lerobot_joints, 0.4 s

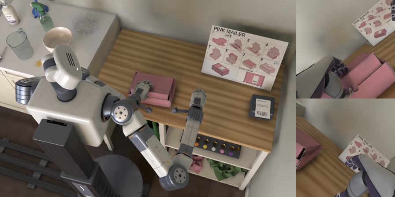R joints -53 44 40 120 65 -27 -9, 379 -480 938, 37 2 -93, 93 3 37, 89, tips 15 -5 124, 22 99 125, 4 99 125, -13 100 122, -27 97 106. L joints 50 -12 -105 94 -14 -99 96, 399 -215 914, 48 -9 -87, -86 15 -49, 45, tips 15 -17 124, 21 -77 126, 4 -77 125, -13 -77 121, -28 -79 109. Torso joints 769. Base. Camera -503 -559 2399, 49 19 -85, 26 -96 -7
{"right_j1.pos": -52.7, "right_j2.pos": 44.3, "right_j3.pos": 39.7, "right_j4.pos": 120.4, "right_j5.pos": 65.1, "right_j6.pos": -27.2, "right_j7.pos": -9.5, "right_grip.pos": 93, "right_thumb_x.pos": 15.0, "right_thumb_y.pos": -5.1, "right_thumb_z.pos": 124.2, "right_index_x.pos": 21.5, "right_index_y.pos": 98.9, "right_index_z.pos": 125.0, "right_middle_x.pos": 4.3, "right_middle_y.pos": 99.0, "right_middle_z.pos": 125.1, "right_ring_x.pos": -13.1, "right_ring_y.pos": 99.6, "right_ring_z.pos": 121.7, "right_little_x.pos": -27.5, "right_little_y.pos": 97.3, "right_little_z.pos": 106.0, "left_j1.pos": 50.4, "left_j2.pos": -11.9, "left_j3.pos": -104.8, "left_j4.pos": 93.5, "left_j5.pos": -14.3, "left_j6.pos": -99.3, "left_j7.pos": 96.5, "left_grip.pos": 46, "left_thumb_x.pos": 15.1, "left_thumb_y.pos": -17.4, "left_thumb_z.pos": 124.5, "left_index_x.pos": 20.9, "left_index_y.pos": -77.0, "left_index_z.pos": 125.6, "left_middle_x.pos": 3.6, "left_middle_y.pos": -76.8, "left_middle_z.pos": 124.8, "left_ring_x.pos": -12.6, "left_ring_y.pos": -76.8, "left_ring_z.pos": 121.5, "left_little_x.pos": -27.8, "left_little_y.pos": -78.5, "left_little_z.pos": 109.0, "t1.pos": 769.2, "forward.pos": 0.0, "left.pos": 0.0, "turn_left.pos": 0.0}

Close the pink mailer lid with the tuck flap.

{"right_j1.pos": -52.7, "right_j2.pos": 44.3, "right_j3.pos": 39.8, "right_j4.pos": 120.5, "right_j5.pos": 65.0, "right_j6.pos": -27.2, "right_j7.pos": -9.4, "right_grip.pos": 93, "right_thumb_x.pos": 14.9, "right_thumb_y.pos": -5.1, "right_thumb_z.pos": 124.1, "right_index_x.pos": 21.5, "right_index_y.pos": 99.0, "right_index_z.pos": 124.9, "right_middle_x.pos": 4.3, "right_middle_y.pos": 98.8, "right_middle_z.pos": 125.1, "right_ring_x.pos": -13.0, "right_ring_y.pos": 99.7, "right_ring_z.pos": 121.7, "right_little_x.pos": -27.5, "right_little_y.pos": 100.4, "right_little_z.pos": 104.3, "left_j1.pos": 43.1, "left_j2.pos": -10.2, "left_j3.pos": -95.3, "left_j4.pos": 93.6, "left_j5.pos": -10.6, "left_j6.pos": -96.3, "left_j7.pos": 86.8, "left_grip.pos": 44, "left_thumb_x.pos": 15.2, "left_thumb_y.pos": -17.0, "left_thumb_z.pos": 124.4, "left_index_x.pos": 20.8, "left_index_y.pos": -73.3, "left_index_z.pos": 125.6, "left_middle_x.pos": 4.6, "left_middle_y.pos": -75.8, "left_middle_z.pos": 125.8, "left_ring_x.pos": -12.5, "left_ring_y.pos": -76.3, "left_ring_z.pos": 121.4, "left_little_x.pos": -27.8, "left_little_y.pos": -78.7, "left_little_z.pos": 109.0, "t1.pos": 768.6, "forward.pos": 0.0, "left.pos": -0.1, "turn_left.pos": 0.0}
